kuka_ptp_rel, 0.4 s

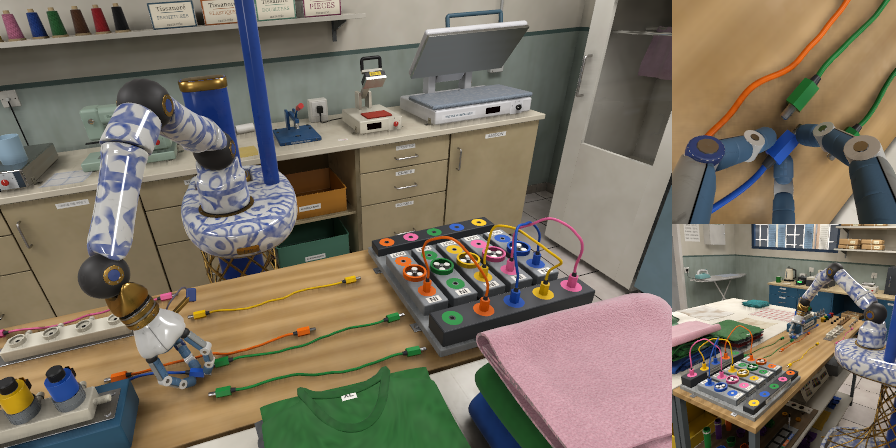R joints 19 51 -4 87 34 49 -61, 575 -97 18, 10 37 -92, 95 23 19, 20, tips 0 -16 146, 18 10 147, -16 8 146. Torso joints 585. Base. Camera 1168 51 612, -85 21 -48, 28 96 -7

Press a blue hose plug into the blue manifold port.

PTP_REL {A1 9.92, A2 4.07, A3 7.69, A4 -1.03, A5 7.98, A6 4.59, A7 -8.33}
GRIP(19.0)
SET_index({index_x 1.0, index_y -0.1, index_z -0.5})
